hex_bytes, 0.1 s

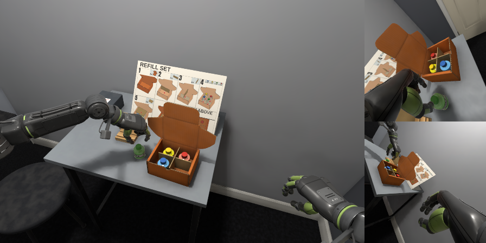R 310 511 292, -2 92 40, -31 -38 87, 13, tips 15 33 125, 24 61 125, 6 61 126, -10 40 66, -21 39 60. L -149 604 578, 2 99 14, -97 5 -23, 25, tips 15 -19 124, 15 -74 125, 7 -44 74, -10 -40 66, -21 -39 59. Base. Camera 1506, 2 65 76, 100 -3 0

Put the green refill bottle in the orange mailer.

7FE803804800800800DD08008008008008008008008008008008008008008008007F280B80B800800800BD7800800800800800800800800800800800800800800800800800800
